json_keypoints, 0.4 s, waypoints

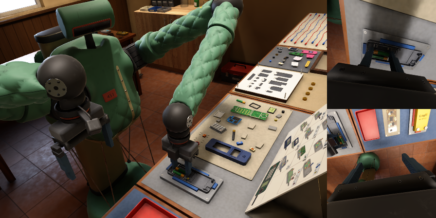R 529 -438 260, 0 0 -100, 0 -100 0, 110. L 606 -186 28, 0 -1 -100, 100 -5 0, 44. Camera 954 -671 659, -53 65 -54, 81 57 -11
{"right": {"points": [528.9, -438.8, 379.7, 528.6, -373.5, 259.8, 528.7, -503.5, 259.5]}, "left": {"points": [606.6, -184.2, 147.5, 638.0, -187.2, 27.4, 574.4, -183.9, 27.6]}}

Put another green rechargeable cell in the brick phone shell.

{"left": {"points": [607.3, -184.6, 146.8, 646.0, -187.9, 26.7, 567.5, -183.8, 27.0]}}
